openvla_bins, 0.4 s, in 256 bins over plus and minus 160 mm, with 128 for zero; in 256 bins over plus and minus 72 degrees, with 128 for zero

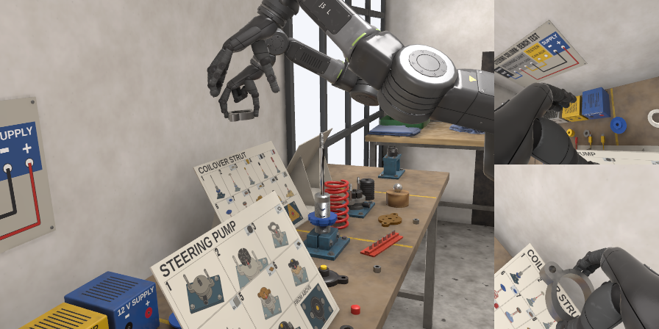R -17 -150 1356, 5 97 23, -98 1 19, 69, tips 15 5 125, 23 89 125, 7 89 125, -10 43 55, -22 42 51. L -3 -151 926, 5 97 23, 100 -3 -8, 96, tips 15 12 123, 21 -106 124, 4 -106 125, -13 -107 122, -28 -104 102. Base. Camera 567, -5 -97 -23

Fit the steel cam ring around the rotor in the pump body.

129 128 129 128 128 128 145 128 128 128 128 128 128 128 128 128 128 128 128 128 128 128 129 127 129 128 128 128 255 128 128 128 128 128 128 128 128 128 128 128 128 128 128 128 120 92 113
